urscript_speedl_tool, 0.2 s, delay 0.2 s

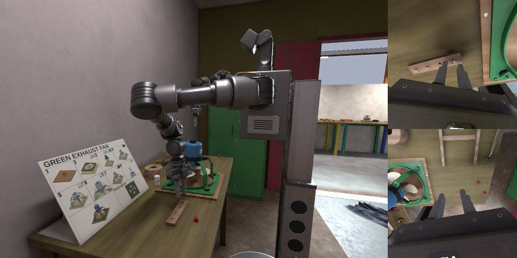R 12 158 1326, 0 100 0, 8 0 100, 36. L -54 400 778, 11 99 -11, 72 0 70, 24. Base. Camera 459, 0 14 99, 100 0 0

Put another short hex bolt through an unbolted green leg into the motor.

speedl(in_tool([0.000, 0.000, 0.000, 0.00, 0.00, 0.00]), a=5) # right
rq_move(171) # right
speedl(in_tool([-0.001, 0.002, 0.063, 0.00, 0.00, 0.00]), a=5) # left
rq_move(200) # left
set_base([0.000, 0.000, 0.00])
